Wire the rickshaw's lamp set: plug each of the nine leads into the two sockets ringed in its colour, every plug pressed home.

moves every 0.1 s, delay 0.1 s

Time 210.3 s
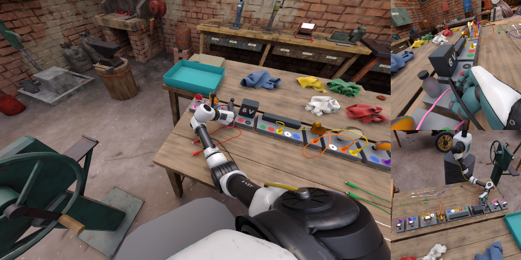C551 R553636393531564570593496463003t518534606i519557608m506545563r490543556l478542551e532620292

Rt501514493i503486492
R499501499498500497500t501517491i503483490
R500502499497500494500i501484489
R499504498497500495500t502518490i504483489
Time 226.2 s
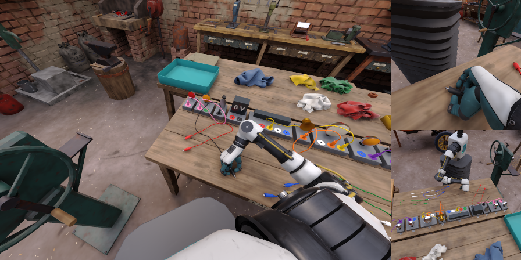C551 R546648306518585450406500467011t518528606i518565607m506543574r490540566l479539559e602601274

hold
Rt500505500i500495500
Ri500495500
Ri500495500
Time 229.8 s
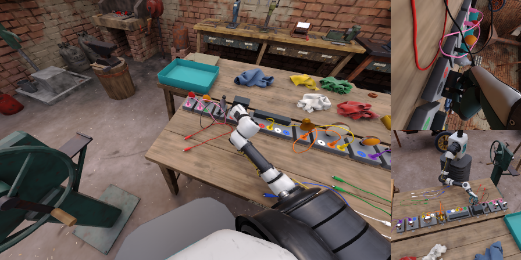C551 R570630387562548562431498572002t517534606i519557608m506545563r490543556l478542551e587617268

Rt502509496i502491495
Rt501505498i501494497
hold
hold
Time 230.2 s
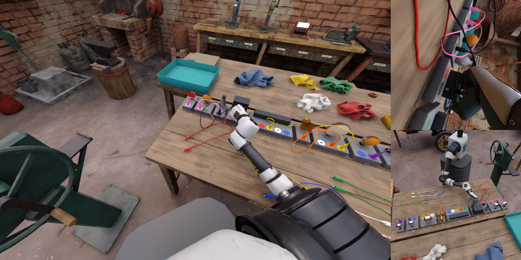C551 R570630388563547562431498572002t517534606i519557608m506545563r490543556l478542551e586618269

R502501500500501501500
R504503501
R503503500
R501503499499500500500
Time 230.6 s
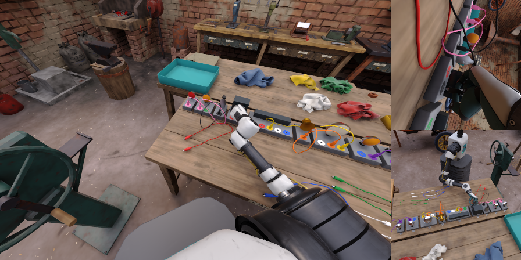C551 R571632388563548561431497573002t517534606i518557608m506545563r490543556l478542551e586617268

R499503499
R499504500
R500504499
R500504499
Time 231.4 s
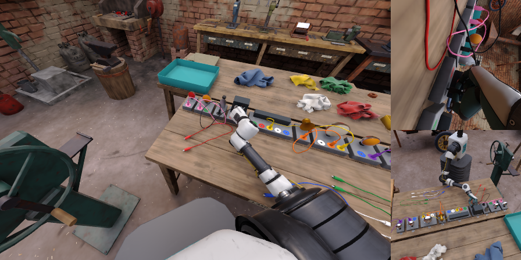C551 R572634388563548561431498572002t517534606i519557608m506545563r490543556l478542551e586618268

Rt502513493i502486492
R501504499t503518490i504483489
R501506499i504482489
R503509498
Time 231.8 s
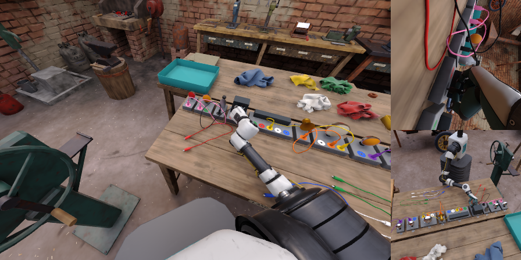C551 R572635388563548561431497572001t516535605i518557608m506545563r490543556l478542551e586618268

R503509499
R502510500
R500511499
R501511496
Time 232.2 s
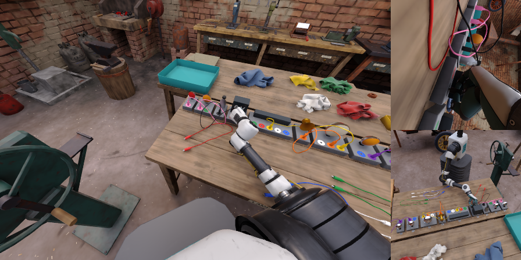C551 R572636389562548562431497572001t514535605i518557608m506545563r490543556l478542551e585619269

R502512494
R504510494
R506510495
R505510497
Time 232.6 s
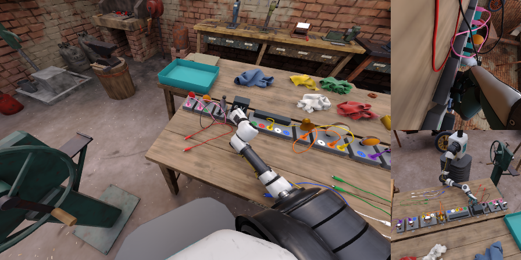C551 R572637388562548562431497572000t514536605i518558608m506545563r490543556l478542551e586618267

R504510498
R503510499
hold
hold
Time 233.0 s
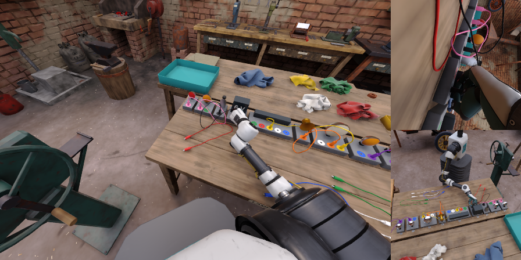C551 R572637388562548562431497572000t514536605i518558608m506545563r490543556l478542551e586619268

R501504499i504481488
R498499500t504509497i502489493m500500502r500500502l500499501
R497498499t502495502i500505498m500499506r500499504l501498506
R495498497t501485502i498517500m500497509r500498508l501498505
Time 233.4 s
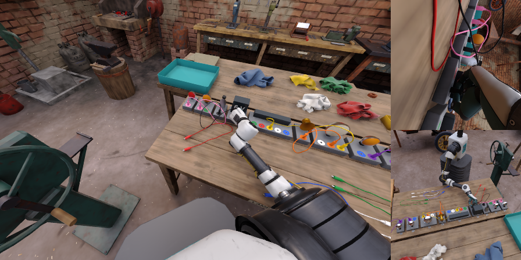C551 R571636388563549561431498573002t515535606i518558608m506544565r490542558l478540552e585619268

R491495493t500483502i498519500m500499508l500499504
R487489489t499485501m500500506r500499505
R483483483t500494499r500500502l500500502
R479479480i500501500r500500502
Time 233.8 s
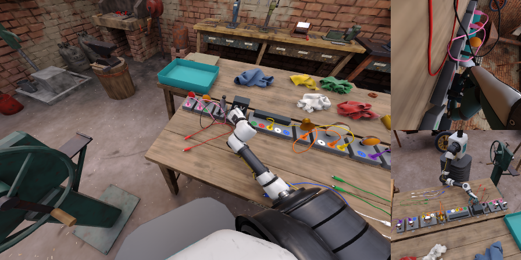C551 R567633384563548561431498573028t515517608i516577608m506543574r490540565l478539557e583620265

R478479480500500501500
R477480482498501503500i500499500l501500502
R471478482494501509500
R463476482489502515500
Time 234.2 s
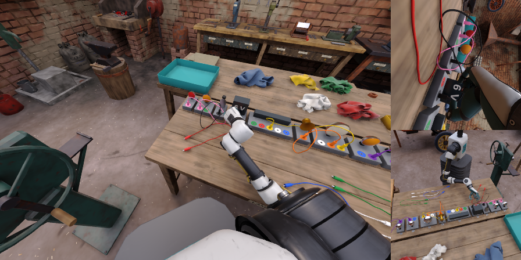C551 R557625376560554559432496573027t516518607i516576608m506543574r490540566l479539559e577624264

R457477484483503522500
R453479487480504527500
R453483490479504528500
R455488493478503529500
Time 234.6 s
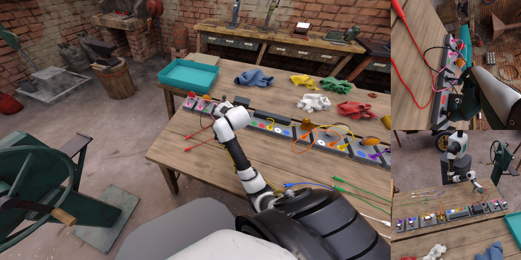C551 R538618369538584538437493578027t516518607i516576608m506543574r490540566l479539559e561626277

R457492495478503529500
R459496495478504529500
R458501495478504529500
R457505495478504529500
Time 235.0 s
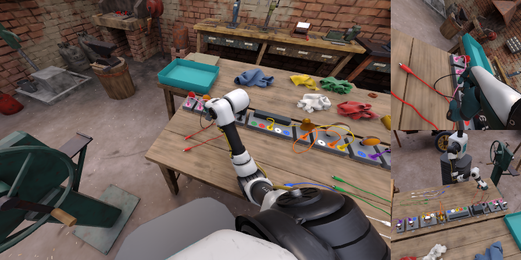C551 R522617367506599512443494582027t516518607i516576608m506543574r490540566l479539559e557623286

R455510494479504529500
R454514494480504528500
R454517494482504525500
R457517494486503520500
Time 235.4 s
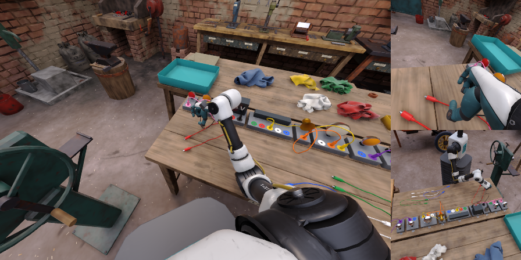C551 R502622363467593483449498586027t516518607i516576608m506543574r490540566l479539559e555622289

R464517494492502512500
R474514495
R486508496
R495502498500500500500
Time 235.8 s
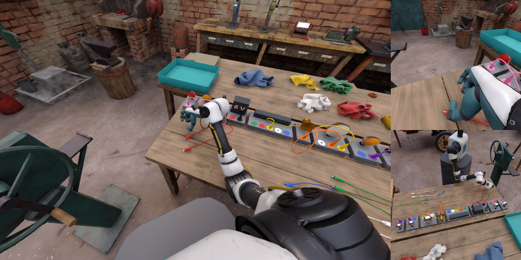C551 R488629361454585474451500587027t516518607i516576608m506543574r490540566l479539559e544625285

hold
hold
hold
hold
B496500500
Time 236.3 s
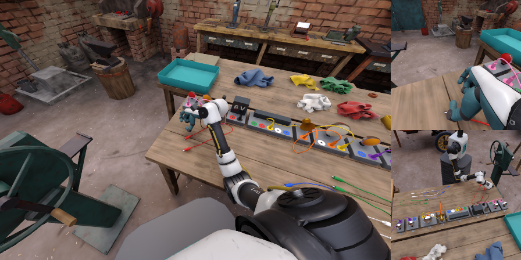C551 R487629361454585474451500587027t516518607i516576608m506543574r490540566l479539559e544625285

B483499500
B468499500
B458498501
B460499501
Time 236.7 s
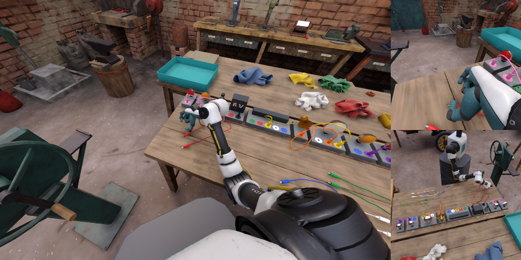C551 R488629360454585474451500587027t516518607i516576608m506543574r490540566l479539559e545625283

B472499500
hold
hold
hold
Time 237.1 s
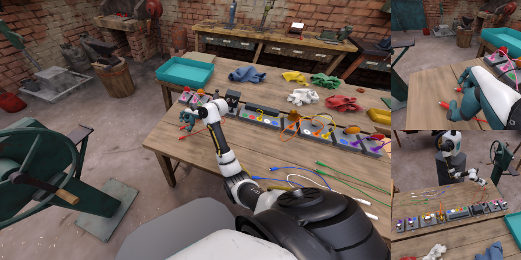C551 R487628363453585475451499587027t516518607i516576608m506543574r490540566l479539559e543625287

hold
R502496495
hold
hold
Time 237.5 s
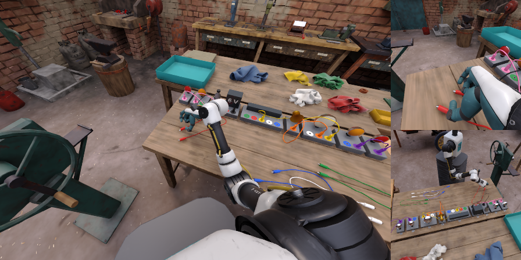C551 R488629361454585474451500587027t516518607i516576608m506543574r490540566l479539559e544625284

hold
hold
hold
R502502508500498500500
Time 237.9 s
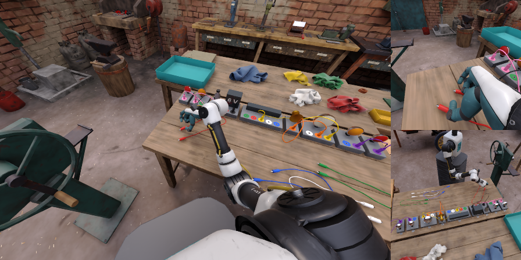C551 R488629361454585474451500587027t516518607i516576608m506543574r490540566l479539559e544625285

R506505518500495500500
R508508526500493500500
R508508527500493500500
R506507521
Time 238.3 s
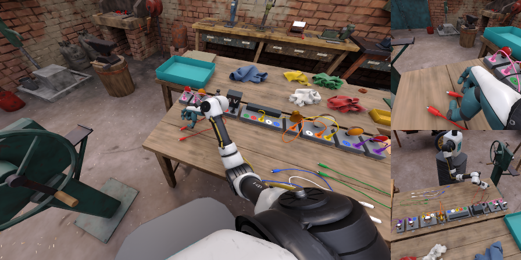C551 R490632369456585470445501583027t516518607i516576608m506543574r490540566l479539559e546622291

R504504515501499500500
R502501506
hold
hold
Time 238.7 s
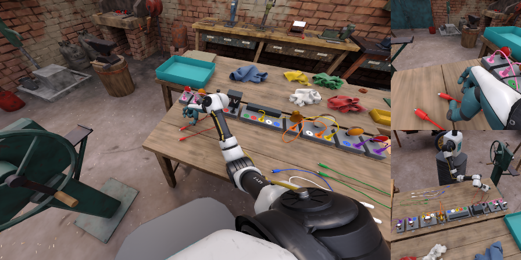C551 R492634375456585470443500582027t516518607i516576608m506543574r490540566l479539559e546618296

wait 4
R499498498
hold
hold
hold
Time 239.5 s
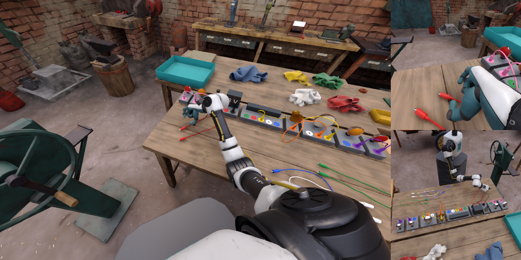C551 R492634374456585470443500582027t516518607i516576608m506543574r490540566l479539559e546618296

R492510494t501505500i501495500
R486522490501501499500
R485528489i501495500
R489525491501501499500t500502500i500495500
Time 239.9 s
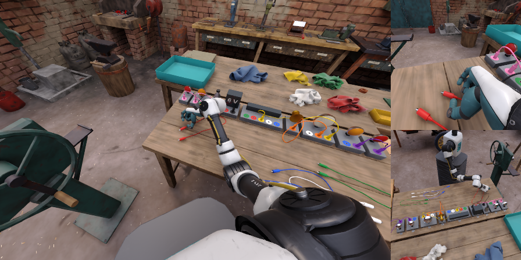C551 R488640372457585471444500583021t517522607i517572608m506543574r490540566l479539559e544620293

R493519494i500495500
R496512496t500498500i500499500
R498505498t500503499i501495499m500500499r500500499l500500499
R499501499t500504500i500499500m499500500r500499500l500499500
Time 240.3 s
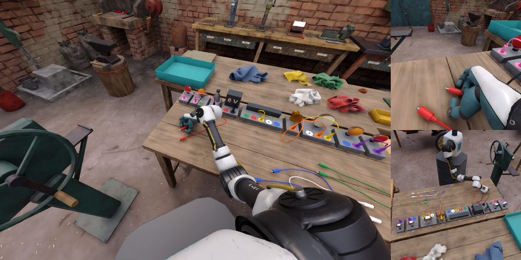C551 R486648370457585471444500583018t517522606i517567608m506543574r490540566l479539559e541623289

Rr500499500
Rt500503499i500497499r500500499l501500500
Rt501509497i502491496m501500498r500500498l501501498
Rt501514494i503486493m501500497r500500497l501500497
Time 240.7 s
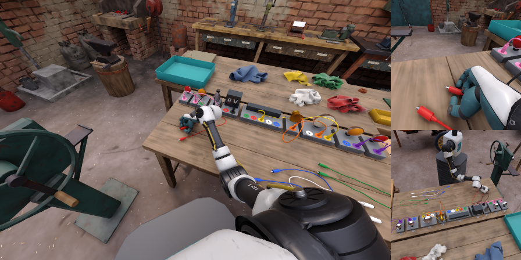C551 R486648371457586471444500583012t517527606i518565607m506543574r490540566l479539559e540623289

Rt501508498i502491497m501500497r500500497l501500497
Rt500500501i500499502m500500497r500500497
Rt500496502i499502503m500500497r500500497l500500498
Rt500497501i499502501m500500497r500500497l500500498
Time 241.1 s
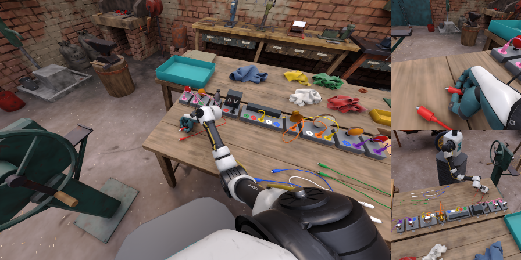C551 R486648371457586471444500583004t518532605i519558606m507543569r490540562l479539555e540623289

Rt500500501i499499501m500500497l500501498
Ri500498500m500501498r500501499l500501499
Rt500502500m500501500r500502500l500501500
R501495499t500503499i501497499r500502500
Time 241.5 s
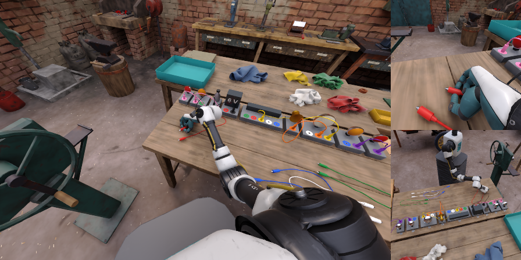C551 R486648371457586471444500583004t518532606i518558607m507544566r490540560l479540554e540623289

R502488499501500499500t500504498i501496498m500501499r500501498l500501499
R509479498502500497500m500500497l500501498
R519474496505499494500t500504498i500494498m500500497r500501497
R532473495509499489500t500504499i501494498m500500498l500501498
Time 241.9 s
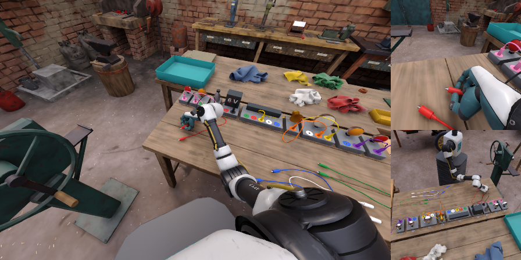C551 R490642370461588474444499583002t518534605i519558607m507544564r490542558l478541552e544623289

R544475494513498484500t500505498i501492497
R553479494517498479500t501507497i502492496m500501499r499501499
R558483495520498475500t501508496i502491495
R557487495521498474500t501510495i502490494
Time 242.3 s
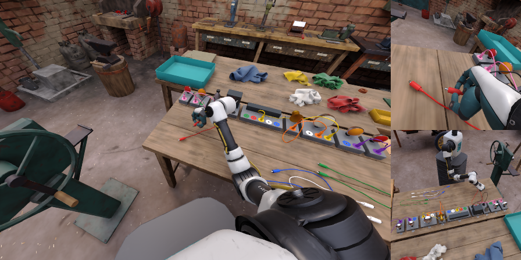C551 R508634369482598492442497581002t518534606i519557607m507545563r490543556l478542551e552623287

R555490497522498473500t501511494i501489493
R553493501522497472500
R553494507522497472500t501512494i502487493
R547494518522498472500
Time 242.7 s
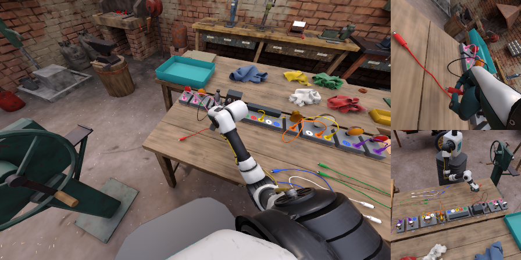C551 R533631371520595523438494578002t518534606i518557607m507545563r490543556l478542551e565624279

R540494533522498472500
R528494546521498474500
R517495554520498476500
R509498553517498479500t505513492i496489493
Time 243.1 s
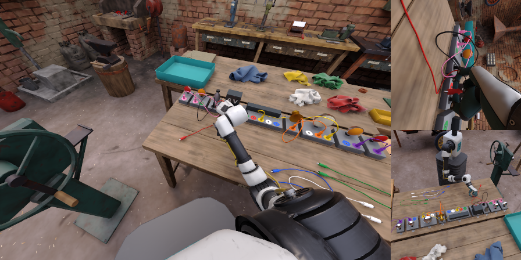C551 R550628390553567552433496574001t515534607i525555607m507545563r490543556l478542551e564625279

R506502547513499484500
R505505537509499490500
R504507525506499495500
R503505515t503513493
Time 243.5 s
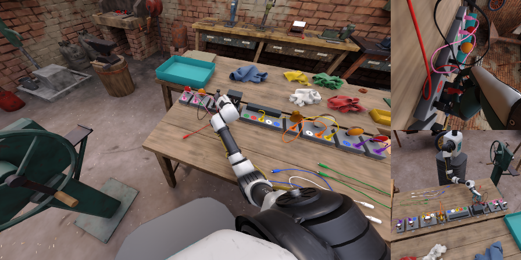C551 R553629405562550560431497573001t516534607i523556608m507545563r490543556l478542551e557624284

R501502507501500499500
hold
hold
hold
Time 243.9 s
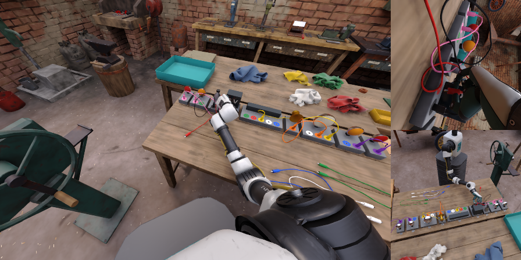C551 R553630408563548561431497573001t516534607i523556608m507545563r490543556l478542551e556623287

hold
hold
R501501501506500502500
R501503503511501503500
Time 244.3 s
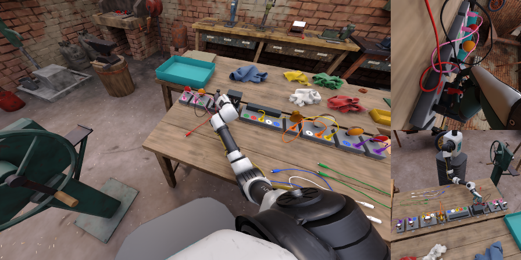C551 R553630409562547563431494572001t516534607i523556608m507545563r490543556l478542551e556623286

R500505502509500502500
R499503500
R499503499
R499503498
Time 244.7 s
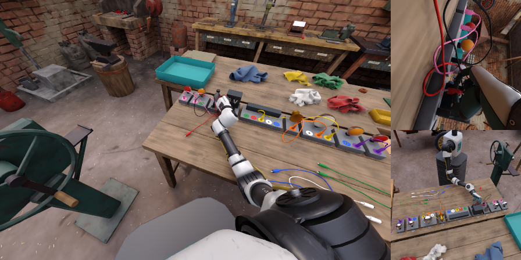C551 R554632410561544566431488572001t516534607i523556608m507545563r490543556l478542551e556624284

R500502497
R500500496
R500500496
R500500495
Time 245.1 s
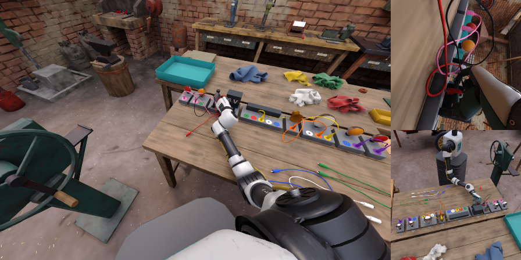C551 R554633409561543566431487572001t515534607i523556608m507545563r490543556l478542551e557624284

R501501495
R501501494
R501502495
R501503496
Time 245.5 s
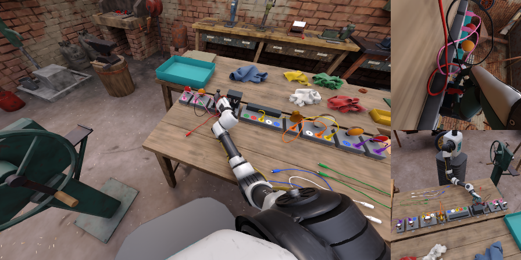C551 R554633408561543566431487572002t515534607i523556608m507545563r490543556l478542551e557624283

hold
hold
hold
hold
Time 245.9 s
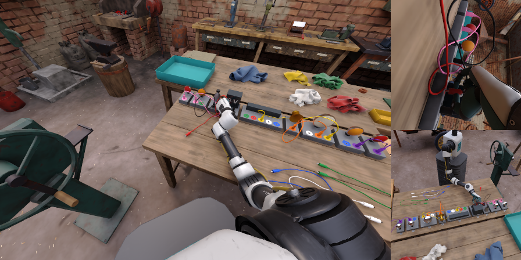C551 R554633408561543566431487572001t514535606i523556608m507545563r490543556l478542551e558625283

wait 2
R501497499
R500491499
R500486499
R499484498
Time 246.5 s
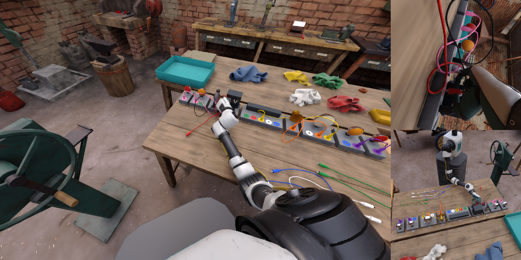C551 R554632407561544566431488572001t515534606i523556608m507545563r490543556l478542551e558624283

R497487496
R494489494
R495493495
hold
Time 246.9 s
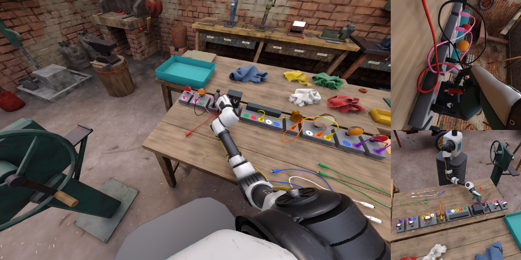C551 R553628406561544566431488572001t515534606i523556608m507545563r490543556l478542551e558624283

hold
hold
hold
hold
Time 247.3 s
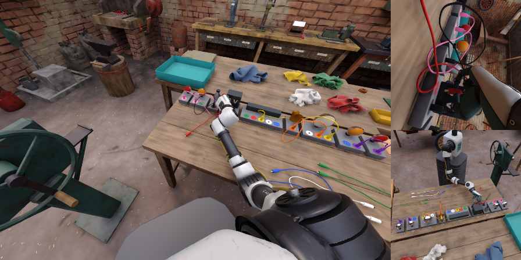C551 R552627406561544566431488572001t515534606i523556608m507545563r490543556l478542551e557625283

hold
R497497492499501501500
R495496485498501503500
R493497478496502508500t504512494i498489494
R493498475493503513500t504511494
R494499473489505519500i497490494
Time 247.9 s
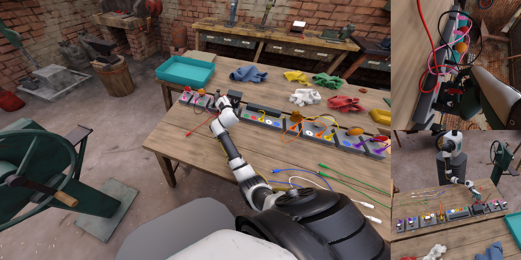C551 R551627400559551563434485574001t515534607i524556608m507545563r490543556l478542551e559626279

R496500472486506523500
R499502472485507526500t504510495
R502504472484507527500
R505504474483507528500
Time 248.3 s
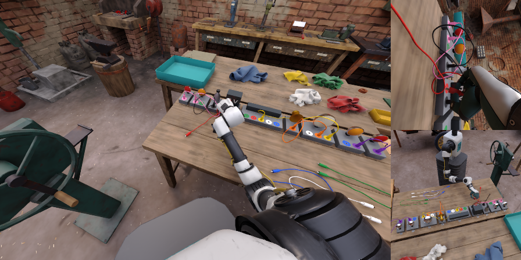C551 R549630388542579546446481582002t516534607i518557608m507545563r490543556l478542551e569623277

R507504475483507528500
R509505476484507528500t501510495
R509507476484507528500
R507508476484507528500
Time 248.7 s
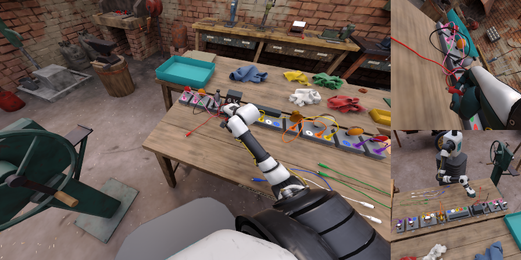C551 R551633378514596525461482590002t516534606i518556608m507545563r490543556l478542551e588613276

R505511476484507528500t501510495
R499514478485506527500
R494517481486506525500
R490519485488506521500
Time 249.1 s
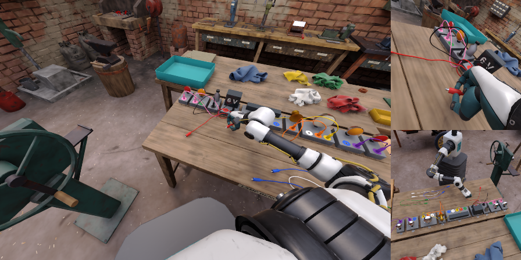C551 R550639367473596501476492597002t515534606i518557608m507545563r490543556l478542551e612583275

R488519488490504517500
R488515492494502510500t500509495i502488493
R490510495498501504500
R494505497i500489494
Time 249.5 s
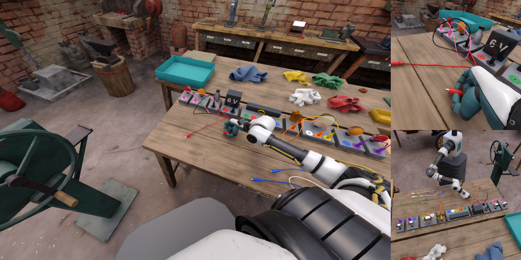C551 R546646363454589492482500598002t515534606i520556608m507545563r490543556l478542551e611589272

R497501499500500500500i496494497
hold
Rt504509496i502489493
hold
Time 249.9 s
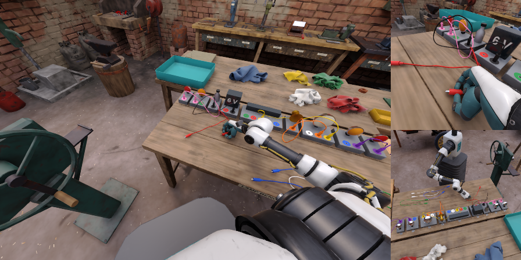C551 R544647362454588492482500598001t512535606i520556609m507545563r490543556l478542551e609593271

hold
Rt502507497i498492496
Rt501502499i499497499
Rt500499500i500501500
